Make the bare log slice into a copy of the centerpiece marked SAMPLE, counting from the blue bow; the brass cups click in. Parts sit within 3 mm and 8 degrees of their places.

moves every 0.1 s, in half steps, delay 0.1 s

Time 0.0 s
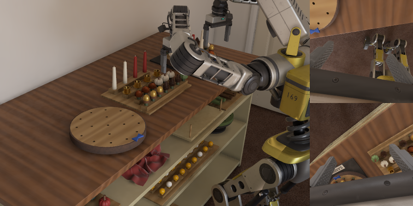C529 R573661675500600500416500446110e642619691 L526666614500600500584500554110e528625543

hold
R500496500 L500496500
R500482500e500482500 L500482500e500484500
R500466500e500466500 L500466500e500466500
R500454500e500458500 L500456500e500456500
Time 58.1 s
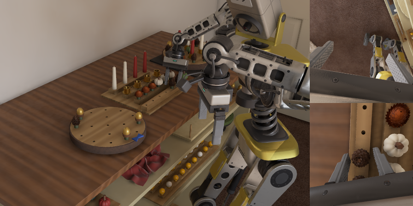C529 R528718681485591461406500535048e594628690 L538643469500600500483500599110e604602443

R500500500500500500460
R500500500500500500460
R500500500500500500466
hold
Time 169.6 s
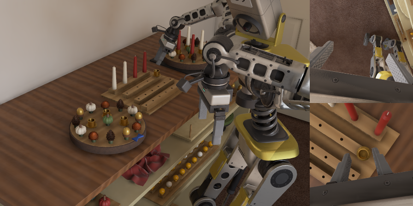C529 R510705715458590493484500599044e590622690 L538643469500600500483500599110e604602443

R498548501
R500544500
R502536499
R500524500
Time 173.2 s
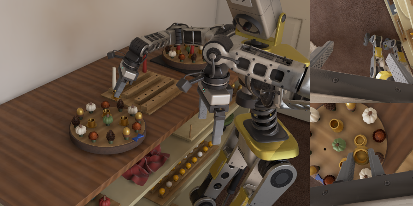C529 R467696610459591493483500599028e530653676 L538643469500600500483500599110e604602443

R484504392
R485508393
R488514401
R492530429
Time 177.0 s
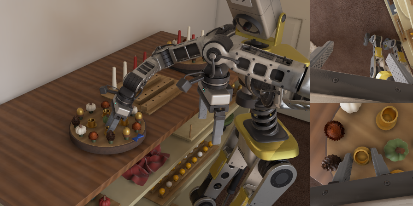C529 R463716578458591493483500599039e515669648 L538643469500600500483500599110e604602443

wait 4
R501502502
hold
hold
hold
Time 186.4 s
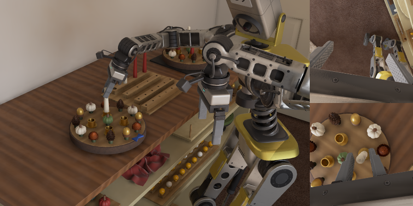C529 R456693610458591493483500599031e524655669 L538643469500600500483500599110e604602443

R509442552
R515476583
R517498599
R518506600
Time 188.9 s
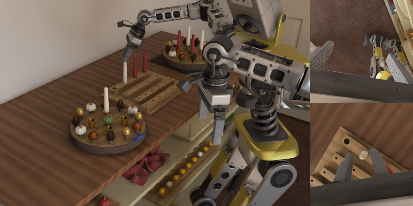C529 R471693693458591493483500598036e564630692 L538643469500600500483500599110e604602443

R500554500
R500544500
R500528500
R500514500
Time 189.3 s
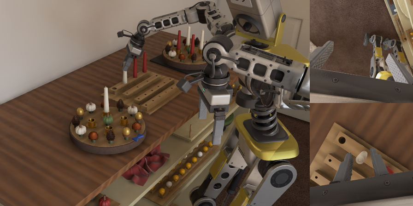C529 R471704693458591493484500599036e562632692 L538643469500600500483500599110e604602443

R500504500
hold
R500500500500500500464
hold
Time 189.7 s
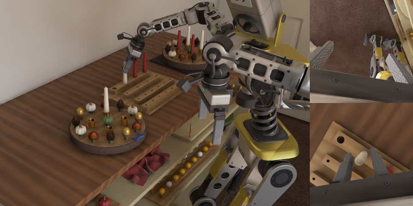C529 R471706693458591493484500599036e561633692 L538643469500600500483500599110e604602443

hold
hold
hold
hold
R499468498
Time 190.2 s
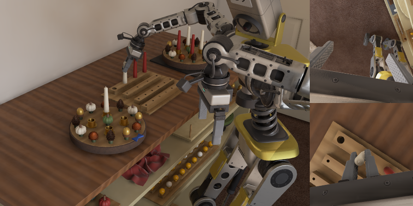C529 R471706693458591493484500599015e561633692 L538643469500600500483500599110e604602443

R498440492
R493432463
R488442431
R484456410
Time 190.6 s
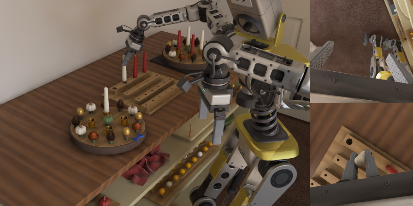C529 R470694688458591493484500599015e563631692 L538643469500600500483500599110e604602443

R482470400
R485476396
R489476396
R494474396
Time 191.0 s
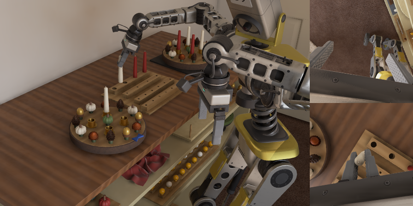C529 R467688666458591493484500599015e559634691 L538643469500600500483500599110e604602443

R496474396e455526489
R498476395e447522484
R503478395e444526479
R507484395e438530471
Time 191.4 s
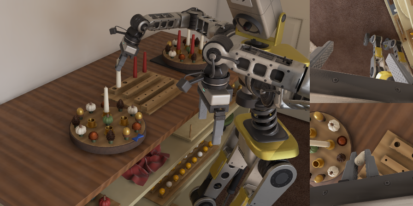C529 R466682642458591493484500599015e549640689 L538643469500600500483500599110e604602443

R511490395e438528468
R513494394
R516498394
R519502395
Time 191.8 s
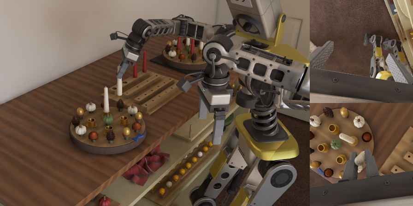C529 R469680619458591493484500599015e535646681 L538643469500600500483500599110e604602443

R523506399
R522514416
R517520440
R510516469
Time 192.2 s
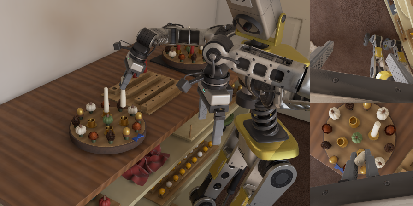C529 R474682599458591493484500599015e522652669 L538643469500600500483500599110e604602443

R504506491
hold
hold
R498518501
R498534501
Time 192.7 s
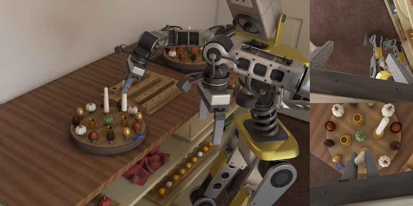C529 R475684597458591493484500599015e521654666 L538643469500600500483500599110e604602443

R500540500500498500500
R500534500
R501528502
R501522502
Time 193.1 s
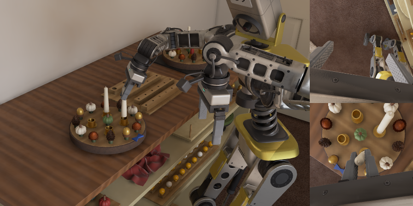C529 R475691597459591493483500598015e522656667 L538643469500600500483500599110e604602443

R500524500
R498526501
R500522500
R500514500
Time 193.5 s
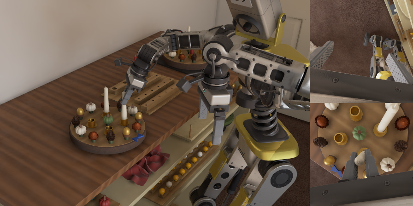C529 R475697597459591493483500598015e523658667 L538643469500600500483500599110e604602443

R500508500
hold
hold
R500504500500500500516
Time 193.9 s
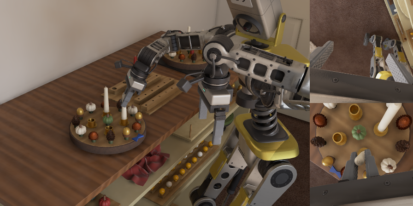C529 R475698597458591493483500598015e523659667 L538643469500600500483500599110e604602443

hold
hold
hold
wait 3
R500470500
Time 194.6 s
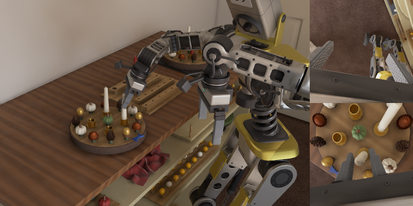C529 R475699597458591493483500598031e524659667 L538643469500600500483500599110e604602443

R501440502
R503420510e491460508
R506416527500502500500e500456516
R515444558500504500500
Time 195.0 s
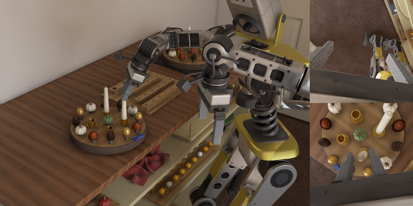C529 R475688598458591493483500598031e522654668 L538643469500600500483500599110e604602443

R521478589499506498500
R523498602499508498500
R522504603500508500500
R519508602500506500500
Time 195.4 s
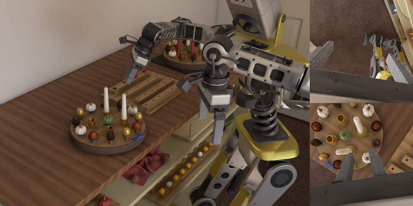C529 R480680618458591495488500599031e540645684 L538643470500600500483500599110e604602443

R517508603500506500500
R515508604502508499500
R514508605502508499500
R511510604500508500500
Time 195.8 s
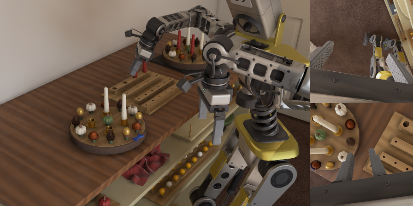C529 R483682641458591497493500600031e561633692 L538643469500600500483500599110e604602443

R509510605500508500500
R507508606500506500500
R506508604500506500500e547478498
R502508605500508500500e533486497
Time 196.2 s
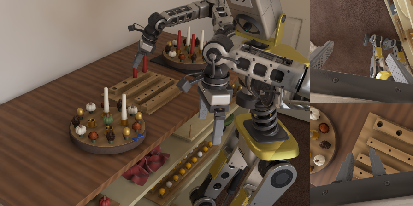C529 R484684661458591499498500600031e572625692 L538643469500600500483500599110e604602443

R500508606500508500500e521488497
R500510606502508499500
R496508603500506500500
R495510604500506500500
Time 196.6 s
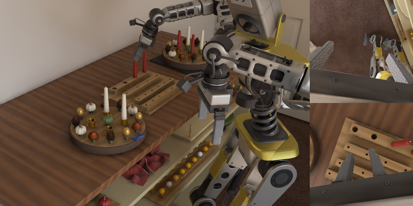C529 R484686685458591501504500600031e578623692 L538643469500600500483500599110e604602443

R493510601500508500505
R495510584502506499500
R495506560502504499500
R498502533
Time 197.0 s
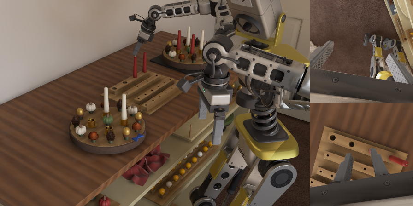C529 R482688706458591503508501600036e575624692 L538643469500600500483500599110e604602443

hold
hold
hold
hold
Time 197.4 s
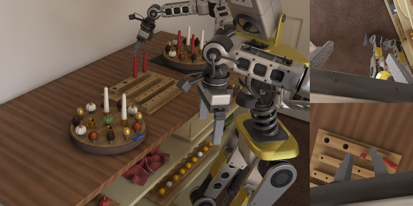C529 R482688710458591503509500600036e574625692 L538643469500600500483500599110e604602443

hold
R500522500
R500544500
R500556500
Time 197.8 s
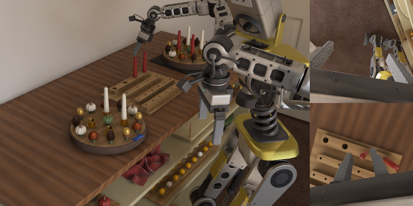C529 R482691710459591504509500600036e574625692 L538643469500600500483500599110e604602443

R500558500
R500554500501500502500
R500544500
R500528500
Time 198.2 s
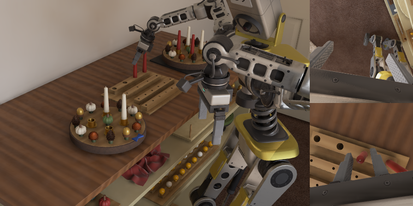C529 R482703710458591504509500600036e571627693 L538643469500600500483500599110e604602443

R499514498
hold
hold
R501500502500500500464
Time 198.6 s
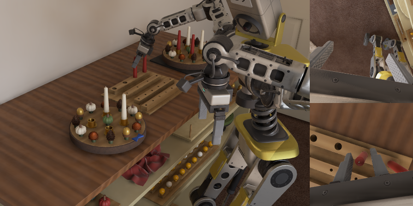C529 R482706710458591504509500600036e570628693 L538643469500600500483500599110e604602443

hold
hold
hold
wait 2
R499468498
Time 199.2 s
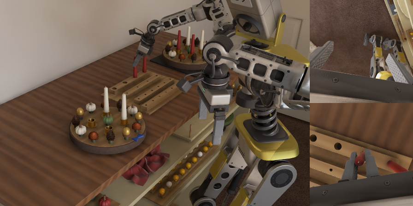C529 R482706710458591504509500600016e570628693 L538643469500600500483500599110e604602443

R494438490e521494500
R478434462
R459450436
R448468417
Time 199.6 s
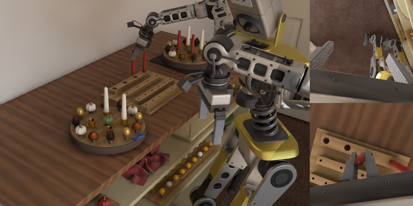C529 R478693702458591504509500600016e570628693 L538643469500600500483500599110e604602443

R446478409
R447484406
R447484403
R451484401
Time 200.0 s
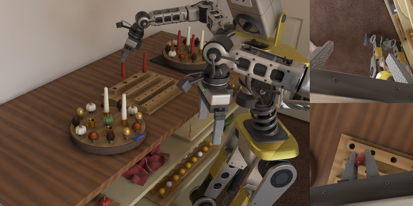C529 R467690684458591504509500600016e563632692 L538643469500600500483500599110e604602443

R454484402
R457484400
R459484399
R462484397
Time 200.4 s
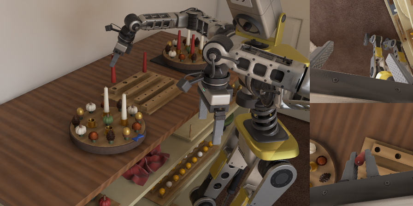C529 R458686662458591504509500600016e549640689 L538643469500600500483500599110e604602443

R465484398
R467484397e430518457
R470484395
R472484394
